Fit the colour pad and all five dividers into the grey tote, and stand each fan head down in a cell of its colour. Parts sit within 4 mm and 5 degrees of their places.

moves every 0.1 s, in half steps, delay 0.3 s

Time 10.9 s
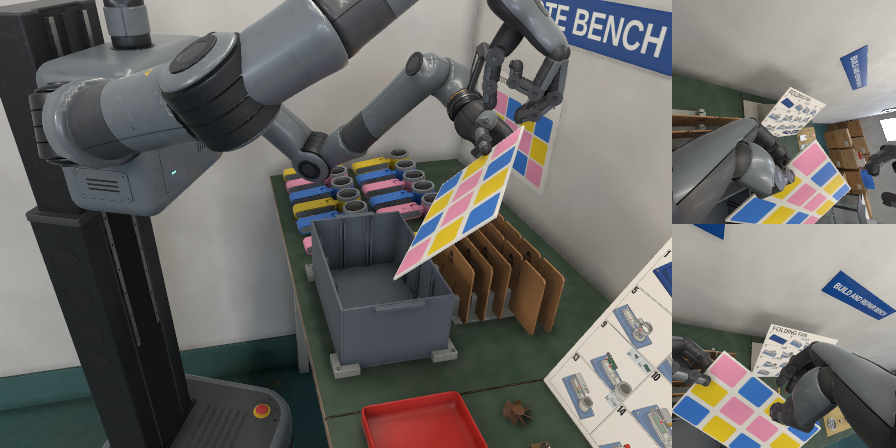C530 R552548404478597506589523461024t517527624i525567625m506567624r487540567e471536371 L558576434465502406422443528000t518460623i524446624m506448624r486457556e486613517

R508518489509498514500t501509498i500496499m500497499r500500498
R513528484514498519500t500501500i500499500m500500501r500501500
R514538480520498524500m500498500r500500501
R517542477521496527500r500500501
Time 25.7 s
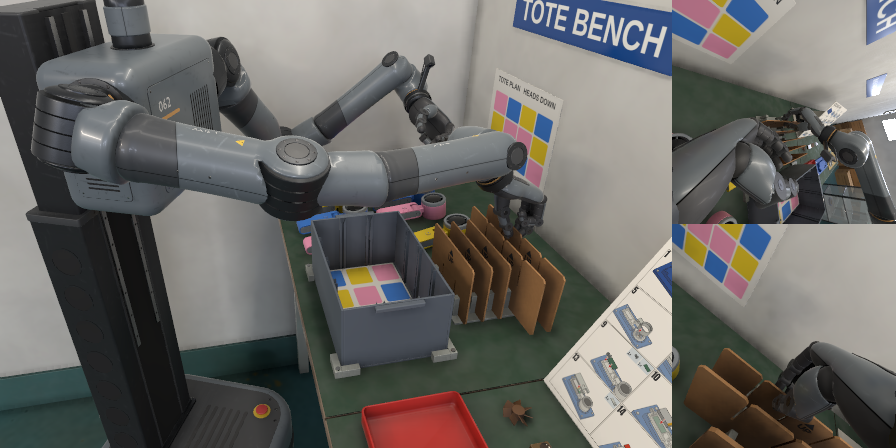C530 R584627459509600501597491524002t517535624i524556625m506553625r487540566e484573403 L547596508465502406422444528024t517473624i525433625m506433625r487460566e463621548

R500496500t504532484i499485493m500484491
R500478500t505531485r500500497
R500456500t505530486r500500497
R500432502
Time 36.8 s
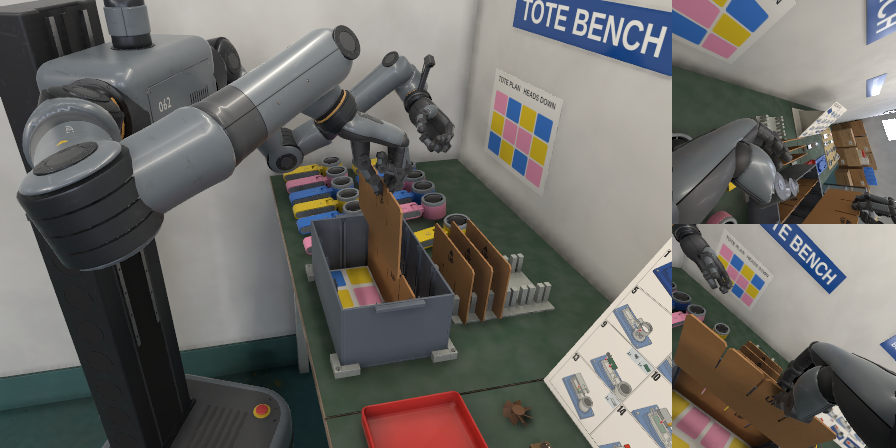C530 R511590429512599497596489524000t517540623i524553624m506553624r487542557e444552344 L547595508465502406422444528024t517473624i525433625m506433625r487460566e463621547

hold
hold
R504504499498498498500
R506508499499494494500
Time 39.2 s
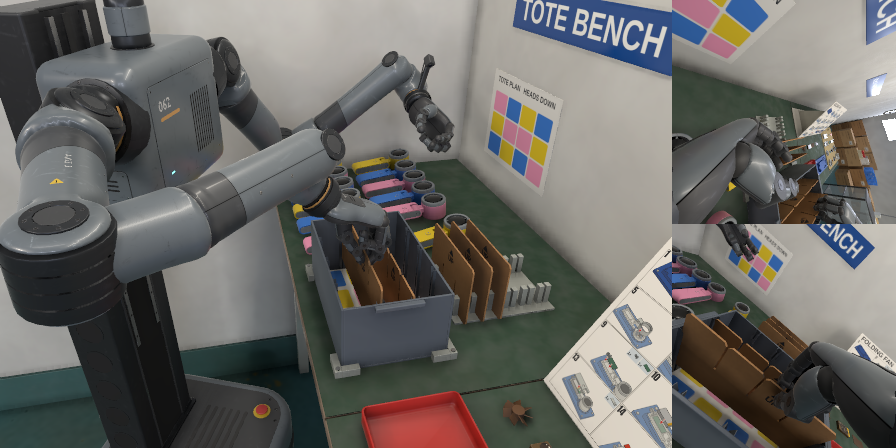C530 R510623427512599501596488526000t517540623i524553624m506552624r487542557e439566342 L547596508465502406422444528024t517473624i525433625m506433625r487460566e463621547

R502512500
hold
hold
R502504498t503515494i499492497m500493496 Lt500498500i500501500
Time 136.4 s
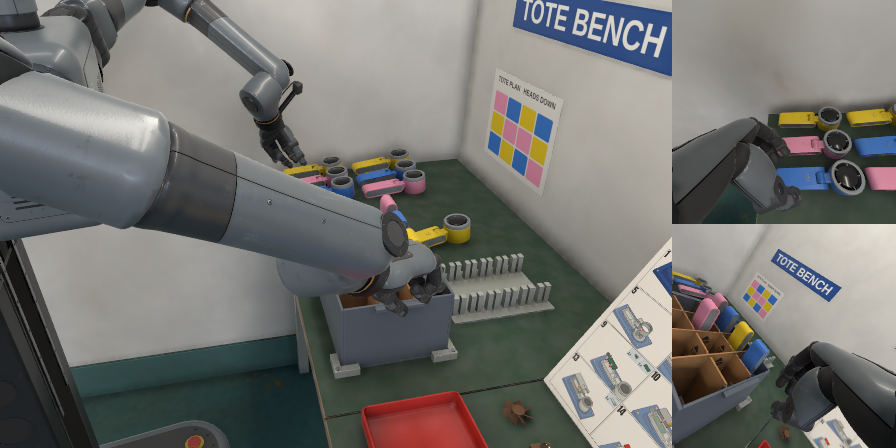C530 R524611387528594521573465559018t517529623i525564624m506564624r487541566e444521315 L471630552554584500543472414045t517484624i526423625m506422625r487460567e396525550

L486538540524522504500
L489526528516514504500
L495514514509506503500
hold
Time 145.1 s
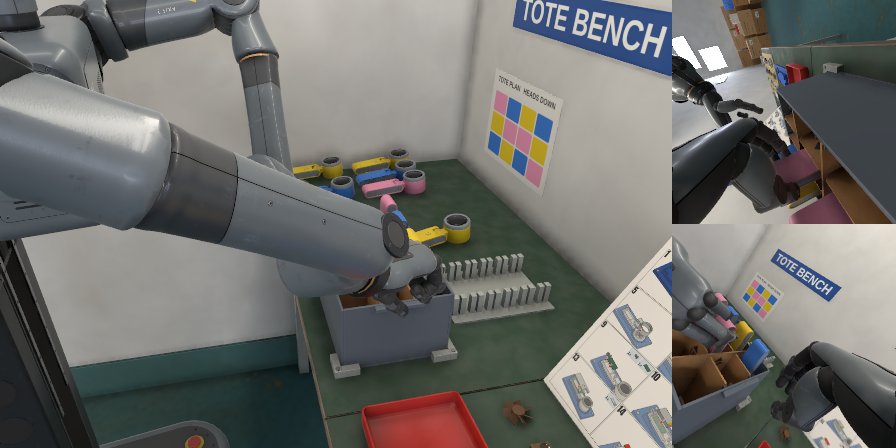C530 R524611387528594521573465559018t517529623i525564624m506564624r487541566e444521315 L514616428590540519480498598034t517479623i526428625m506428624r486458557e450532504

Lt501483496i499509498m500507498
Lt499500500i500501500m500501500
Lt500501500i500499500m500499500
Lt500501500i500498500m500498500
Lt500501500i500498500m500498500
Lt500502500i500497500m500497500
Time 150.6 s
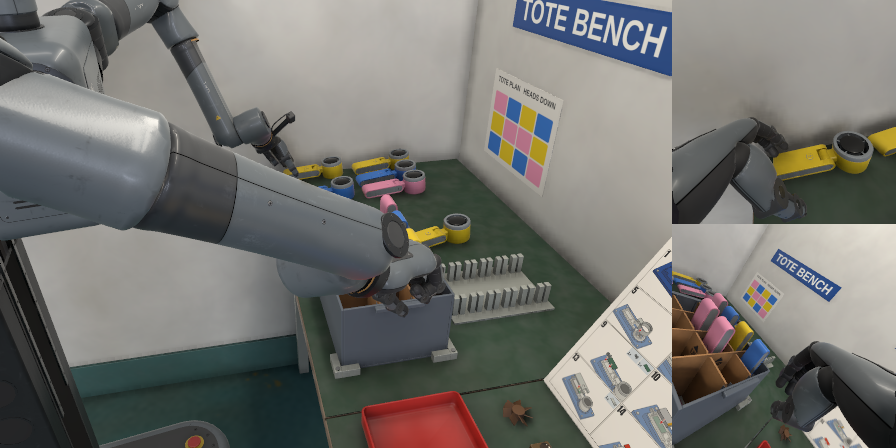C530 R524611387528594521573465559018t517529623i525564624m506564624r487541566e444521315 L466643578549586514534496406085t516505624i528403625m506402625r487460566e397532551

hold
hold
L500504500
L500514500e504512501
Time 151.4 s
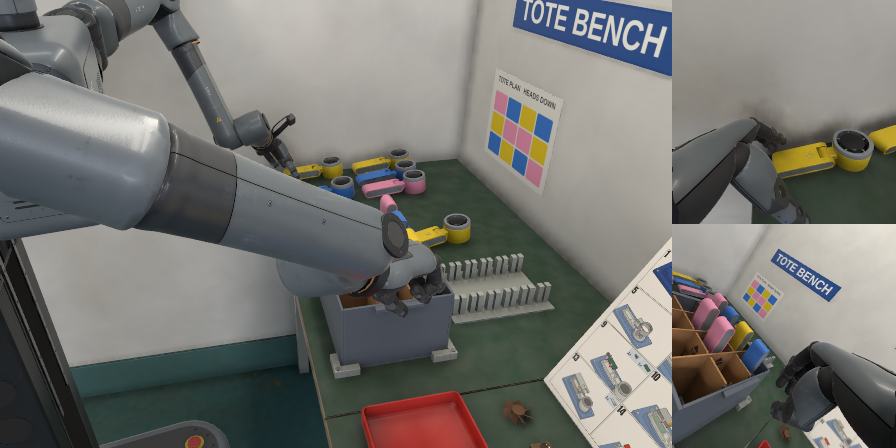C530 R524611387528594521573465559018t517529623i525564624m506564624r487541566e444521315 L466646578549586514534496406094t516508623i529398625m506398625r487460566e397534552

L500522497e501516501
hold
hold
L500498500
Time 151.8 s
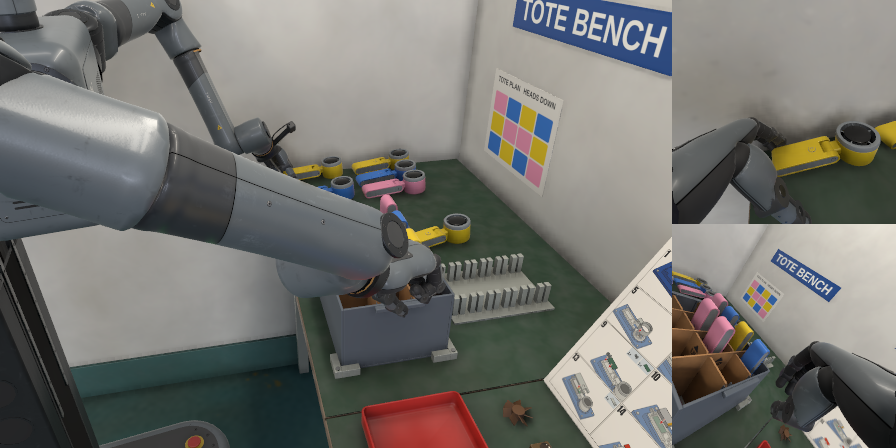C530 R524611387528594521573465559018t517529623i525564624m506564624r487541566e444521315 L465651578549586514535496406094t516508623i529398625m506397624r487460566e398539552

hold
Lt500493501i500504500m500505500
hold
Lm500505500
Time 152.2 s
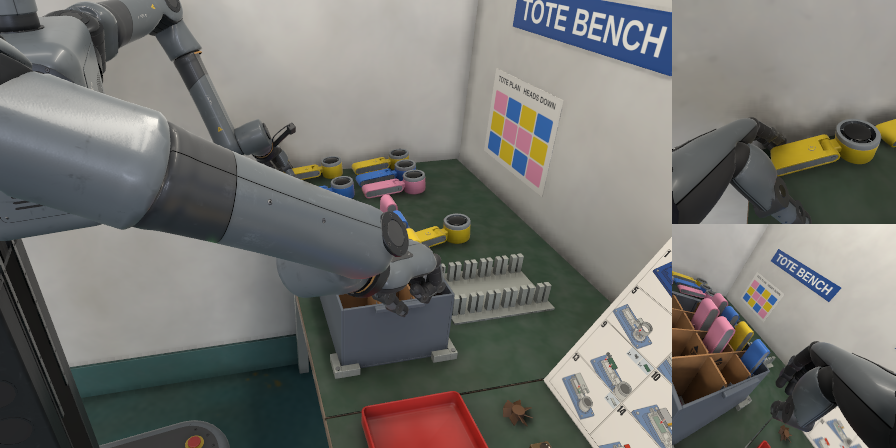C530 R524611387528594521573465559018t517529623i525564624m506564624r487541566e444521315 L465651578549586514535496406094t516508623i529398625m506398624r487460566e398539552

Lt500496500i500503499m500505500
Lt500497500i500504500m500505500
Lt500497500i500504500m500505500
Lt500497500i500505500m500505500
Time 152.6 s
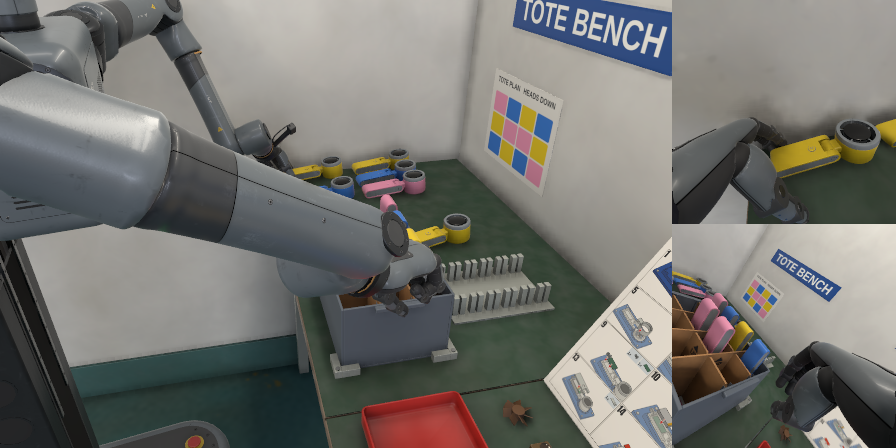C530 R524611387528594521573465559018t517529623i525564624m506564624r487541566e444521315 L465651578549586514535496406081t517501624i528403625m506403624r487460566e398539552

Lt500497500m500505500
Lt500497500i500504500m500505500
Lt500497500i500505500m500505500
Lt500497500i500505500m500505500
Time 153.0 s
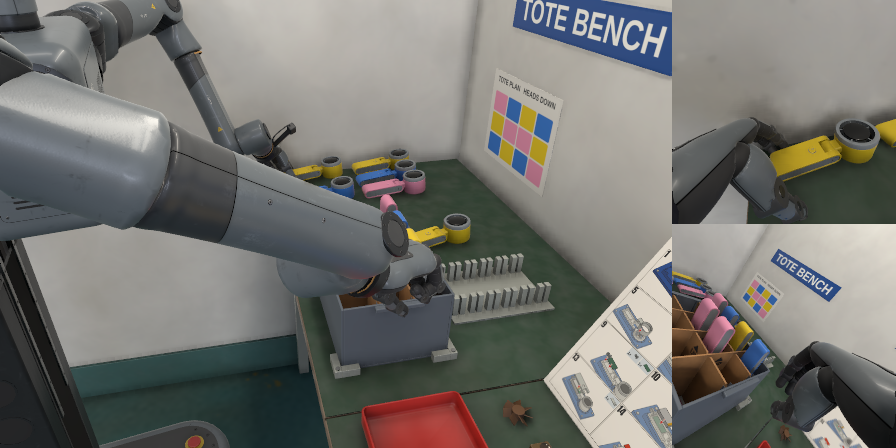C530 R524611387528594521573465559018t517529623i525564624m506564624r487541566e444521315 L465651578549586514535496406072t517497624i528409625m506409624r487460566e398539552

Lt500497500i500505500m500505500
Lt500497500i500505500m500505500
Lt500497500i500505500m500505500
Lt500497500i500505500m500505500
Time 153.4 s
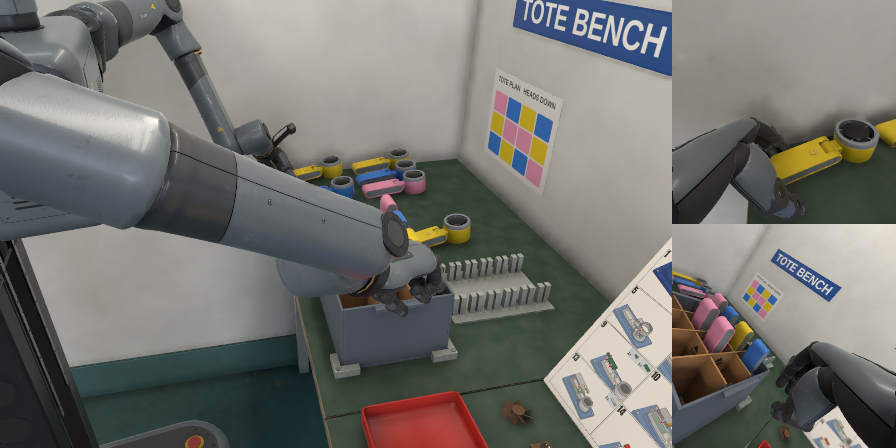C530 R524611387528594521573465559018t517529623i525564624m506564624r487541566e444521315 L465651578549586514535496406063t517494624i527415625m506415624r487460566e398539552

Lt500497500i500505500m500505500
Lt500496500i500505500m500505500
Lt500496500i500505500m500505500
Lt500496500i500505500m500505500
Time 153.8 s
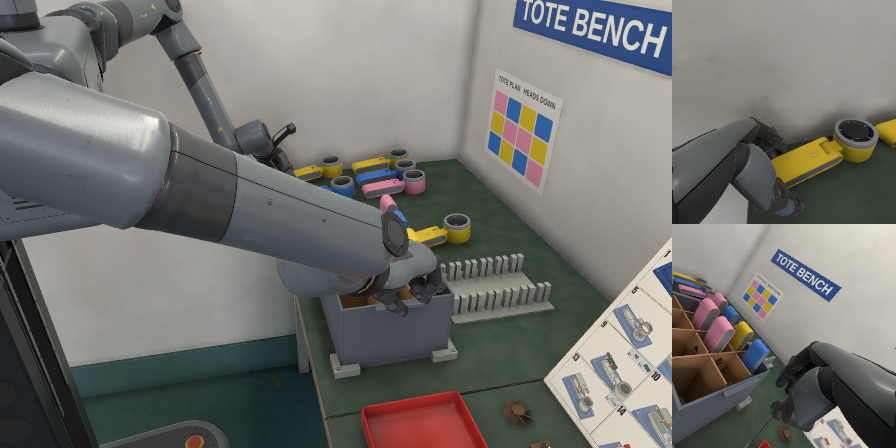C530 R524611387528594521573465559018t517529623i525564624m506564624r487541566e444521315 L465651578549586514535496406052t517490624i526421625m506422625r487460566e398539552

Lt500496500i500505500m500505500
Lt500496500i500505500m500505500
Lt500495500i500505500m500505500
Lt500495500i499505500m500505500
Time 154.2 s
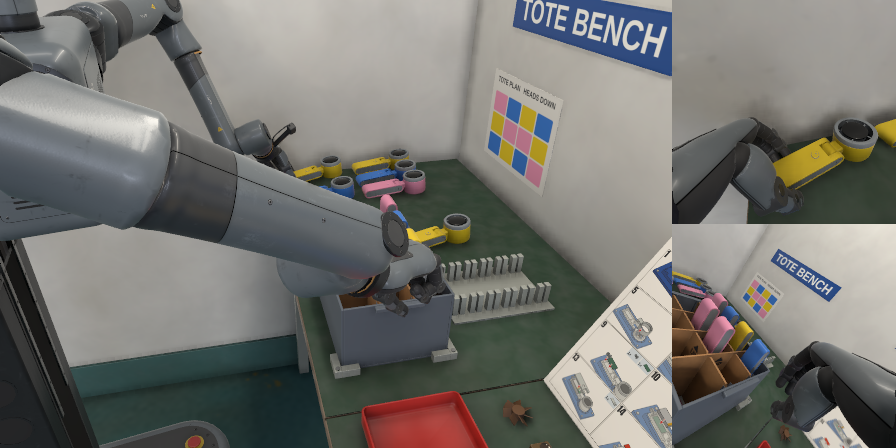C530 R524611387528594521573465559018t517529623i525564624m506564624r487541566e444521315 L465651578549586514535496406043t517486624i526426625m506427625r487460566e398539552

Lt500499500i500501500m500505500
Lt500488498i500506498m500505498r500500499
Lt502475494i499511497m500509496r500500497
Lt503465490i499516496m500514494
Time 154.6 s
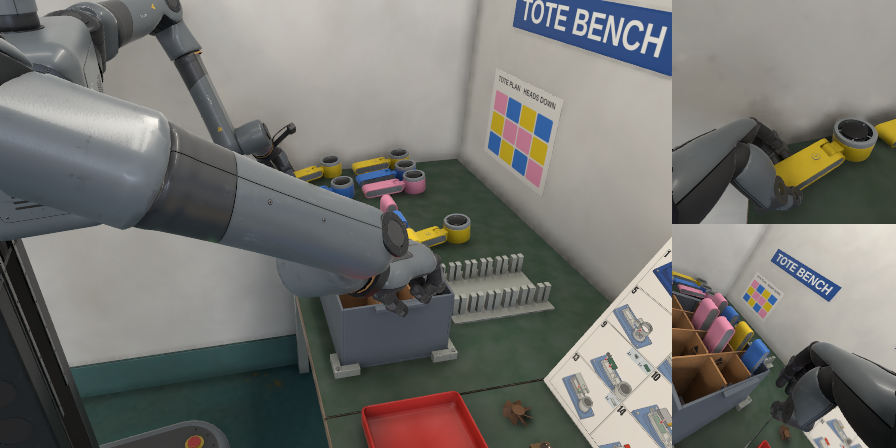C530 R524611387528594521573465559018t517529623i525564624m506564624r487541566e444521315 L465651578549586514535496406038t517485624i526430625m506432625r487460566e398539552

Li499516496r500500497
Lt503467490i499518495m500517493r500500497
hold
L500486500t504467490r500500497
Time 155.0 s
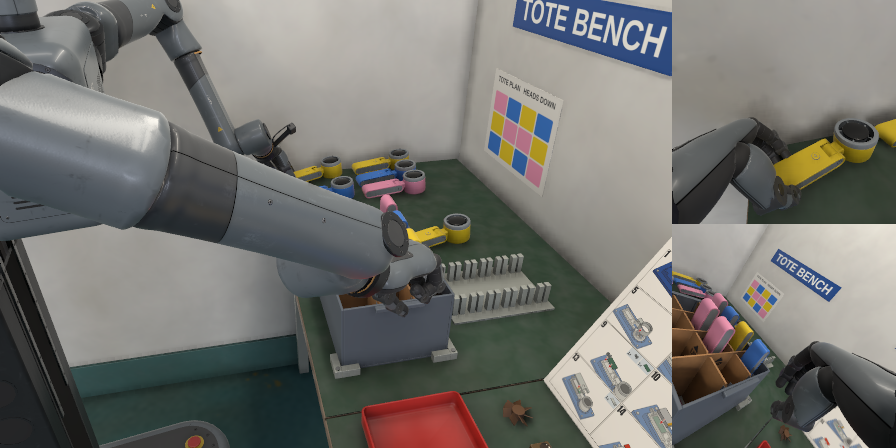C530 R524611387528594521573465559018t517529623i525564624m506564624r487541566e444521315 L465651578549586514535496406034t517481623i526430625m506431625r487460563e398539552

L500464500e470488505
L505448477496492499500r500499497e469482503
L513446443490480493500
L526448411481472488500
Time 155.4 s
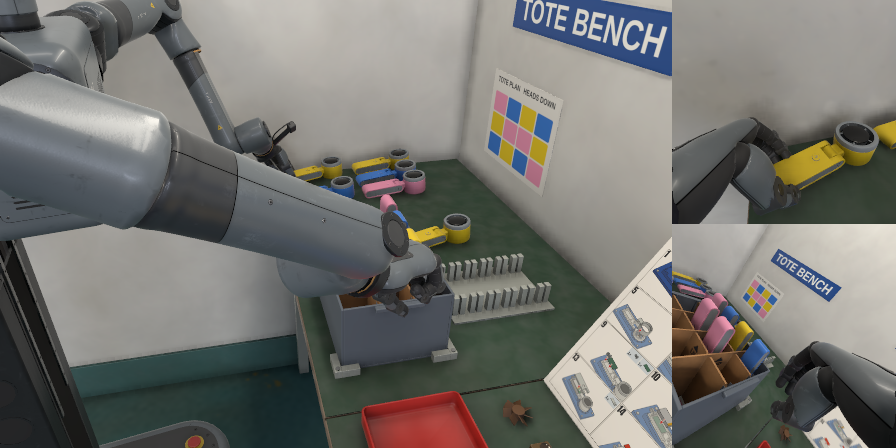C530 R524611387528594521573465559018t517529623i525564624m506564624r487541566e444521315 L465646578548586514536496407034t516482624i526430625m506432624r487460560e395537552

L533454392477466486500r500499498
L537456385474462486500
L535456384471462483500
L534452385470462482500
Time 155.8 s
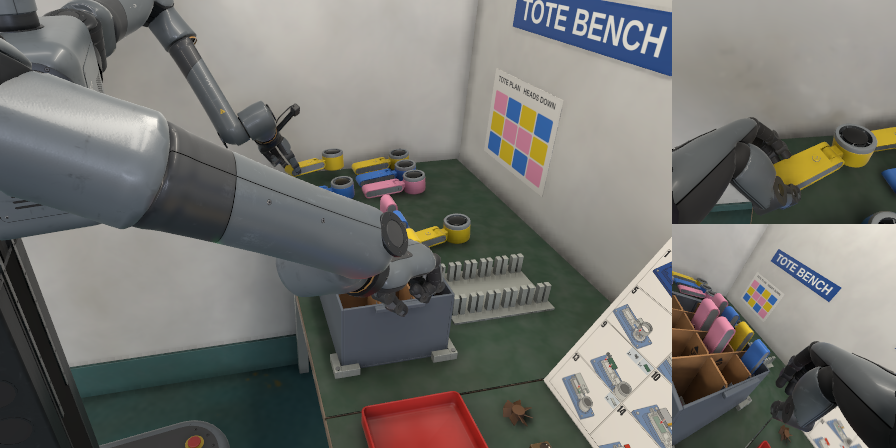C530 R524611387528594521573465559018t517529623i525564624m506564624r487541566e444521315 L471635558553584513554479419034t516482624i526430625m506432624r487458557e395533552

L532450386470462482500
L534446385470464482500e537480485
L534446385469466481500e535478484
L534444388467466482500
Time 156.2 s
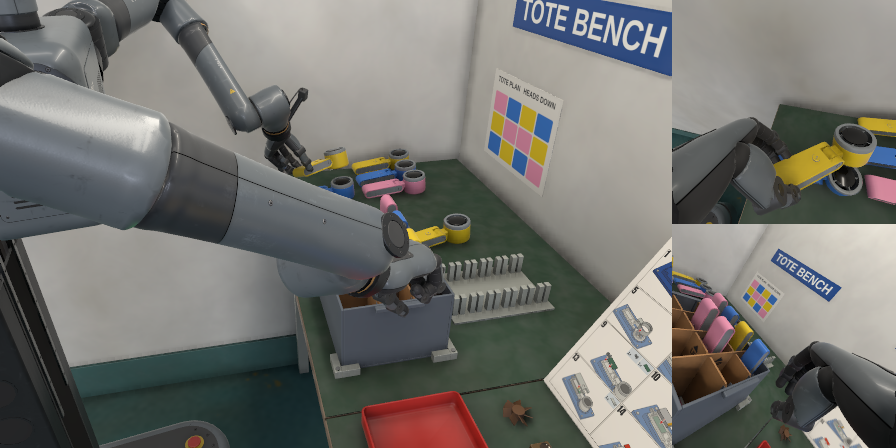C530 R524611387528594521573465559018t517529623i525564624m506564624r487541566e444521315 L478626536559580510568457440034t517482624i526430625m506432624r487458556e401530550

L532442389467466482500
L531442388466466481500
L531442388464466479500
L530440389464466479500e528484483
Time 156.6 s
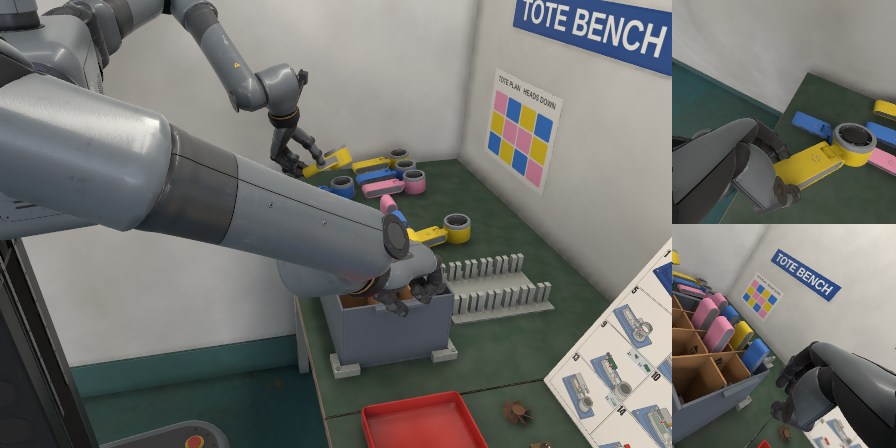C530 R524611387528594521573465559018t517529623i525564624m506564624r487541566e444521315 L486612508568573508572435476034t517482624i526430625m506432624r487458556e408526547

L530440389464468479500e531484480
L531440388463468478500e532490478
L531440388462468479500e534496480
L531440388460468478500e538498475
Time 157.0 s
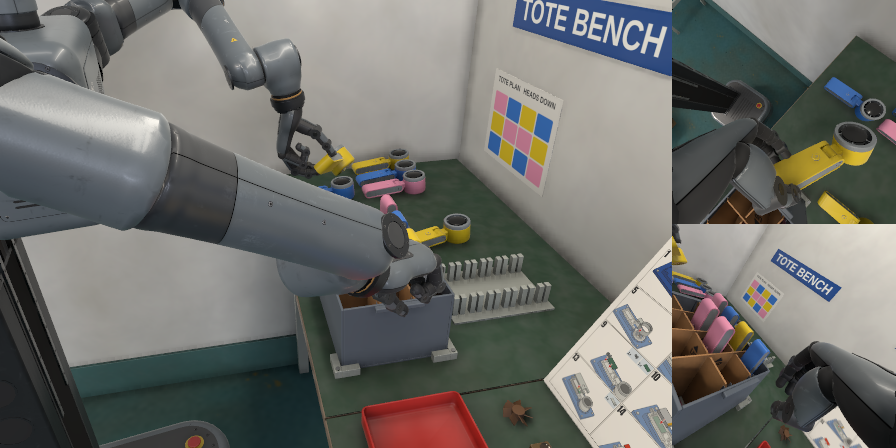C530 R524611387528594521573465559018t517529623i525564624m506564624r487541566e444521315 L492599484577564508563423513034t517482624i526430625m506432624r487458556e415523543

L531440388460468478500e541500473
L531442385460468478500e546506470
L530442384457470478500e549514467
L530444384454468478500e553520460
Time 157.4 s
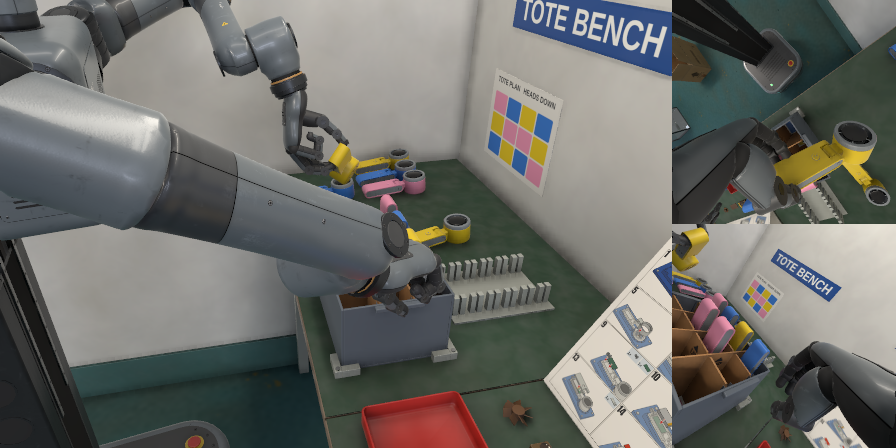C530 R524611387528594521573465559018t517529623i525564624m506564624r487541566e444521315 L498587463583555510546423545034t517482624i526430625m506432624r487458556e423523538

L531448382453468477500e559530451
L534452379450468477500
L535458378447466477500
L535472386446466478500
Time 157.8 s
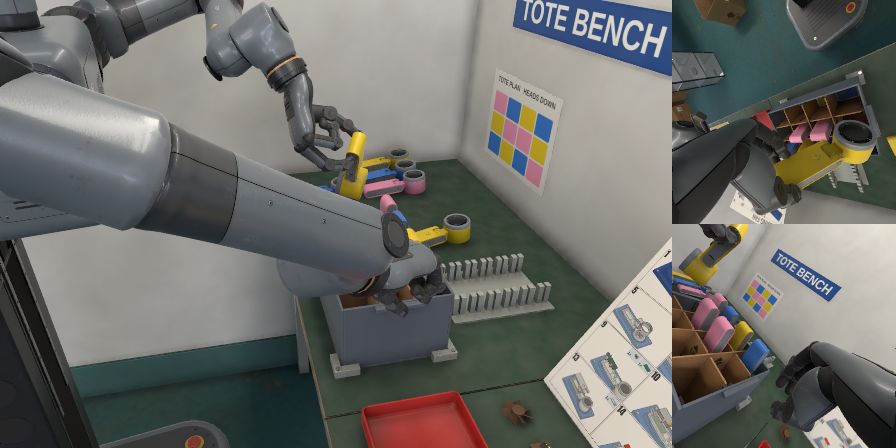C530 R524611387528594521573465559018t517529623i525564624m506564624r487541566e444521315 L505575438588545515519438576034t517482624i526430625m506432624r487458556e435527528

L533492403445470480500
L529516430449476484500
L526546464457482489500e507594473
L520560491469490495500
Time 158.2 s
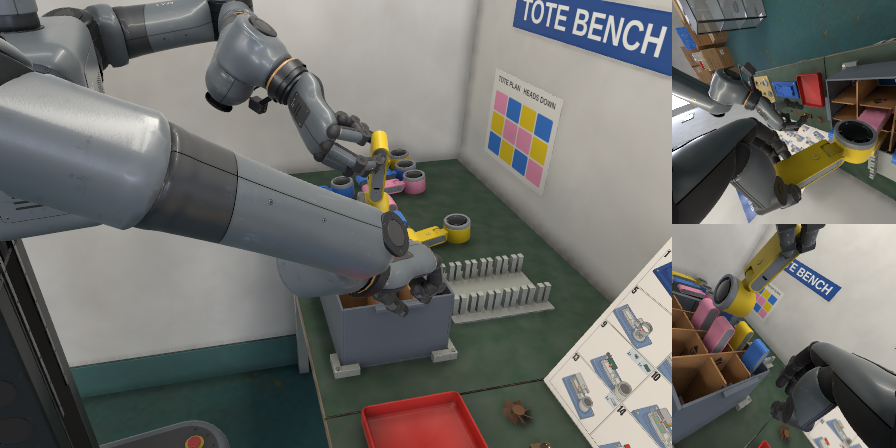C530 R524611387528594521573465559018t517529623i525564624m506564624r487541566e444521315 L514569413589539521487477596034t517482624i526430625m506432624r487458556e447542513

L510556507480498497500
L503538511490500499500
L502516507
hold
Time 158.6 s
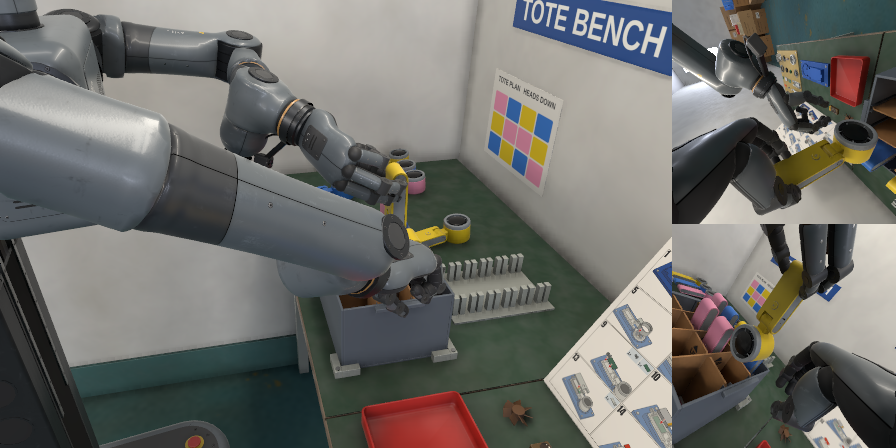C530 R524611387528594521573465559018t517529623i525564624m506564624r487541566e444521315 L518580411589541520480496598034t517482624i526430625m506432624r487458556e447560511

hold
hold
hold
L496506504506498500500
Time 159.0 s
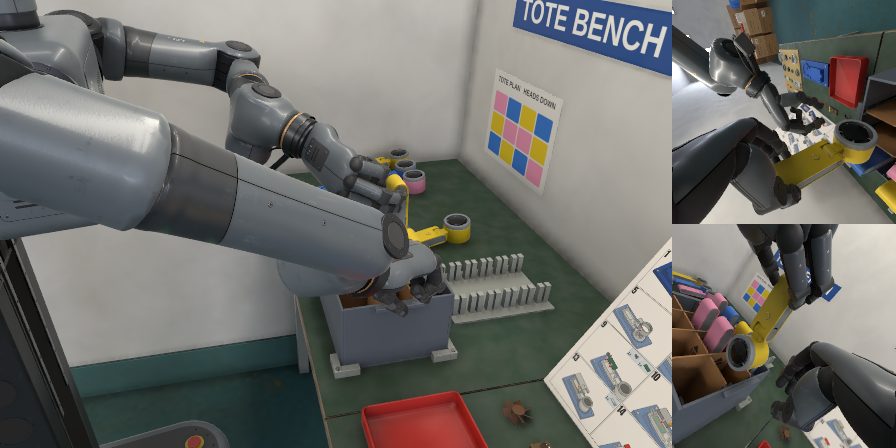C530 R524611387528594521573465559018t517529623i525564624m506564624r487541566e444521315 L518582412589541520480498598034t517482624i526430625m506432624r487458556e446562512

L496514507510494501500
L497522503507494501500
L499530501
L499538501
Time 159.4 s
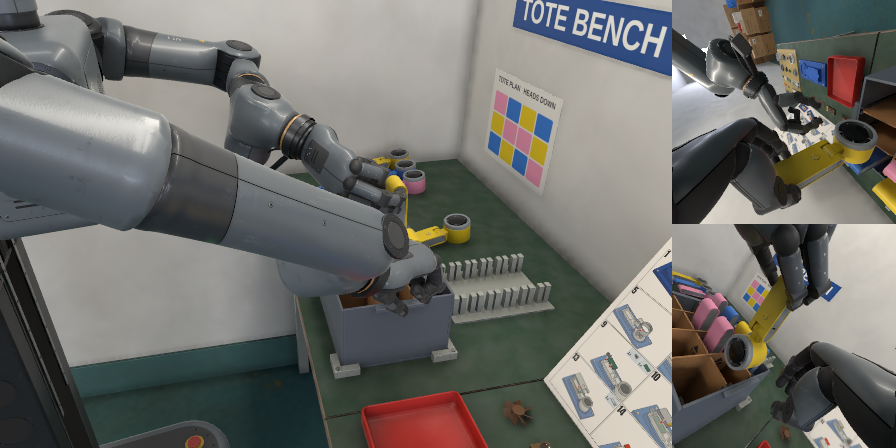C530 R524611387528594521573465559018t517529623i525564624m506564624r487541566e444521315 L518584413588540523477493597034t517482624i526430625m506432624r487458556e446561511

L499546501
L497560500e493528496
L499570499
L499574499
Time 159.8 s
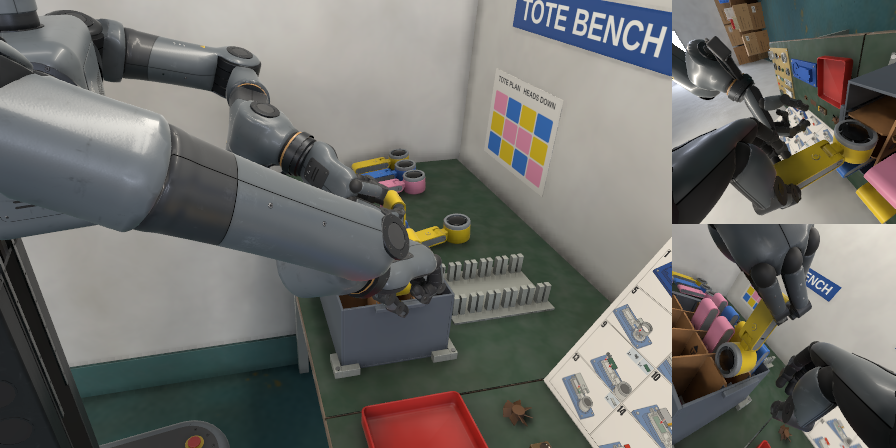C530 R524611387528594521573465559018t517529623i525564624m506564624r487541566e444521315 L518593413588541525476493597034t517482624i526430625m506432624r487458556e446566510

L497570500
L497554500
L499540501
L500530500
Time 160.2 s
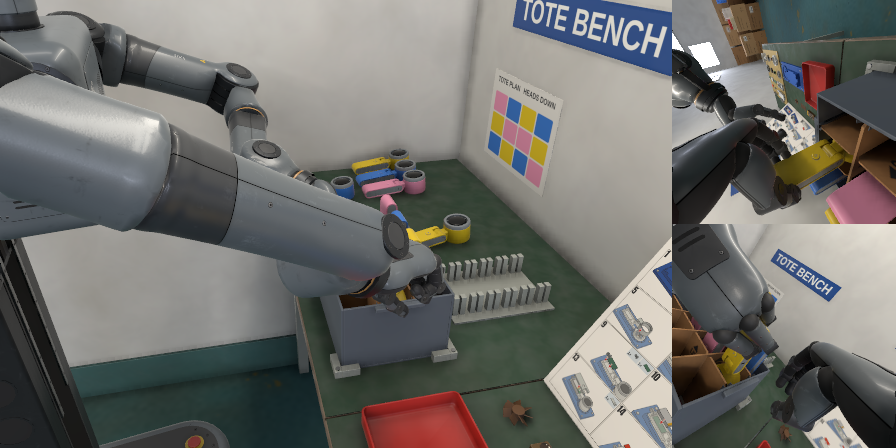C530 R524611387528594521573465559018t517529623i525564624m506564624r487541566e444521315 L517609413588541525476493597034t517482624i526430625m506432624r487458556e443575508

L499526499
L499514499
L499504501
hold
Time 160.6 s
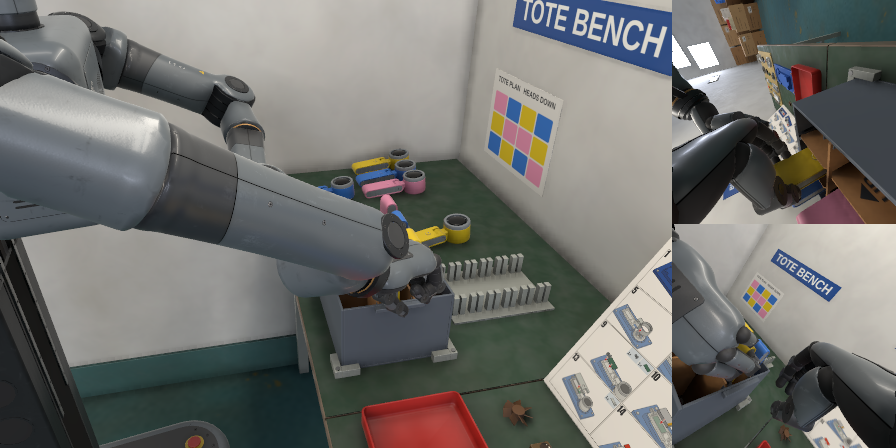C530 R524611387528594521573465559018t517529623i525564624m506564624r487541566e444521315 L517615413588540525476493597034t517482624i526430625m506432624r487458556e441579507

hold
L500500500t503475494i499514496m500512496r500499500
Lt501491499i500505499m500504499r500499500
L499498499t500501500i500499500m500499500r500501500
Lt500501500i500499500r500501500
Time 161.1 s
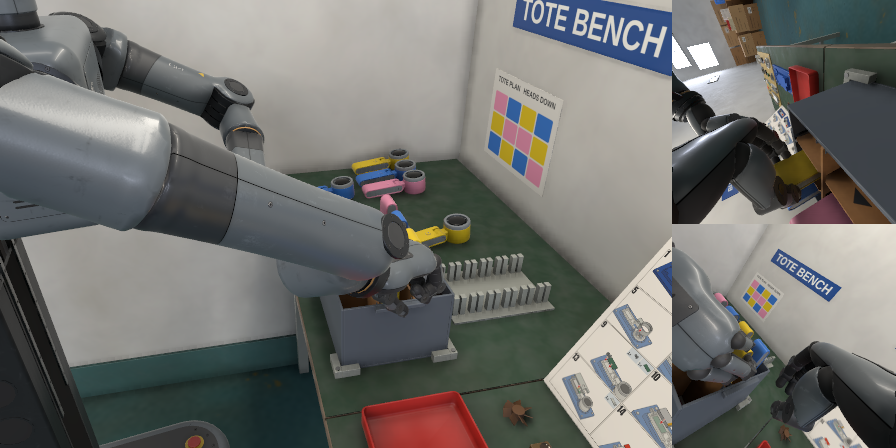C530 R524611387528594521573465559018t517529623i525564624m506564624r487541566e444521315 L517616413588541525476493597035t517482624i526430625m506432625r486457556e441579507

Lt500501500i500498500m500498500
Lt500502500i500498500m500498500
Lt500504500i501494500m500493500r500500502
L500500500t500502500r500501505
Lt500499500r500501507
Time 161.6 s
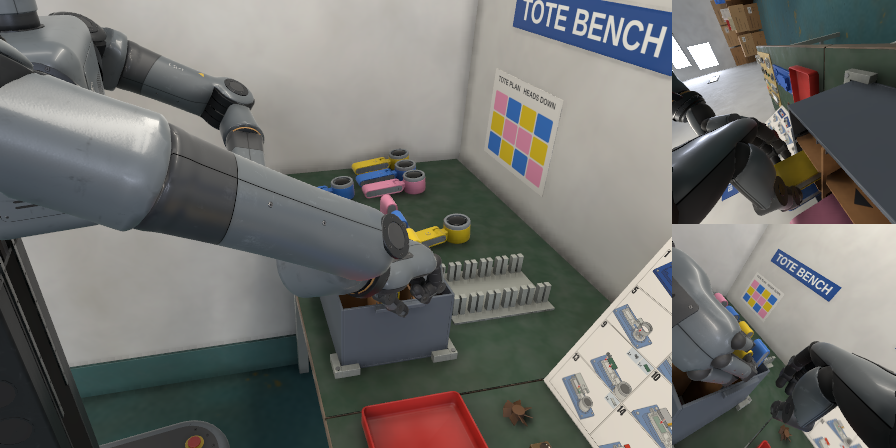C530 R524611387528594521573465559018t517529623i525564624m506564624r487541566e444521315 L517616413588540525476493597040t517485624i526428625m506429625r487458556e441579507

Li500499500r500502506
Lt500497500r500501505
hold
L499496499r500500502
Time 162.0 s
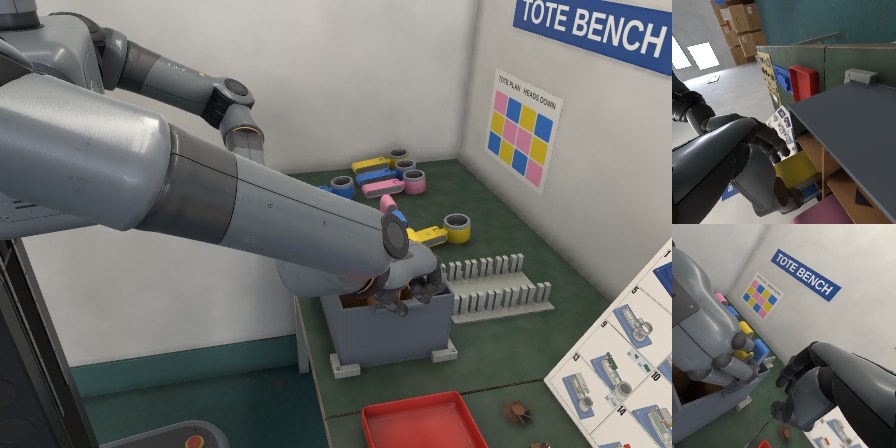C530 R524611387528594521573465559018t517529623i525564624m506564624r487541566e444521315 L517616413588540525476493597047t517486624i526422625m506423625r487459562e441579507

L491476497
L487452499503502500500e513468510
L485428513509506503500e517440528
L483414531514512505500e512416548
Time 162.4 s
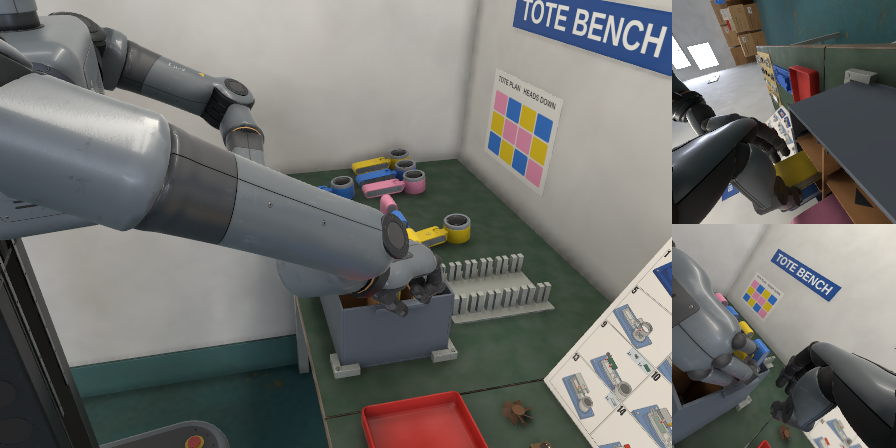C530 R524611387528594521573465559018t517529623i525564624m506564624r487541566e444521315 L517615413588541525476493597045t517484624i526423625m506423625r487460566e441579507

L478420557526522508500
L474436581535532509500
L470464602545542514500
L466488618554548516500
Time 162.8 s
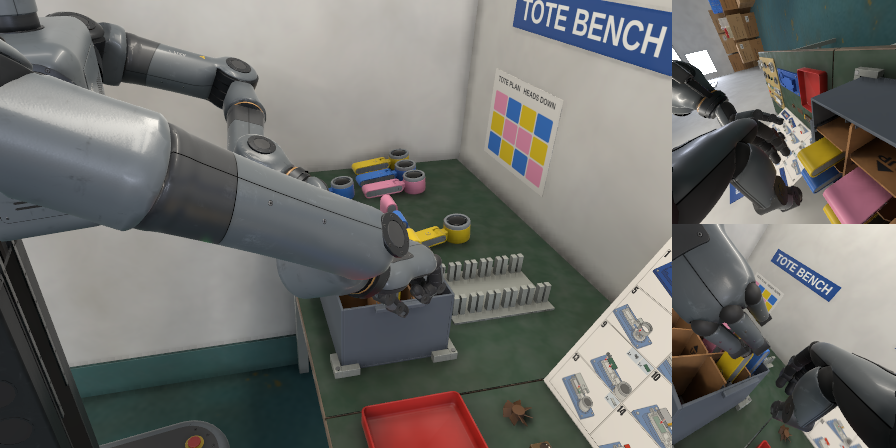C530 R524611387528594521573465559018t517529623i525564624m506564624r487541566e444521315 L513597419589541520487481597045t517484624i526423625m506423625r487460566e443561517

L462498625557550516500
L463498624555550518500
L468496616553546518500
L473494608548540516500
